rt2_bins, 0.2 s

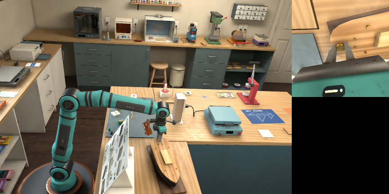R 729 -33 106, 0 0 -100, 21 -98 0, 25. Base. Camera 537 -1240 1127, 6 86 -51, 100 -4 6

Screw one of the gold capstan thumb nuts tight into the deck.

0 128 128 128 128 128 128 162 128 128 128
